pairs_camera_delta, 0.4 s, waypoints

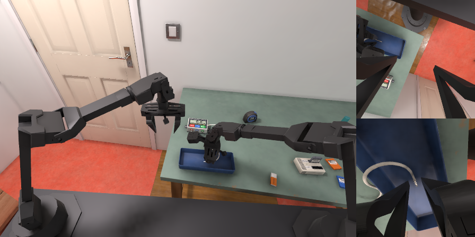R 138 189 811, -9 73 67, -26 64 -73, 22. L -50 42 666, 1 77 64, -100 -1 3, 66. Camera 1514, 0 -75 -67

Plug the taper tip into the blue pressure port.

R: position x=-1 y=+7 z=+7 grip=+1 | L: position x=+0 y=+0 z=+0 rotation rx=+0.0 ry=+0.0 rz=+0.1
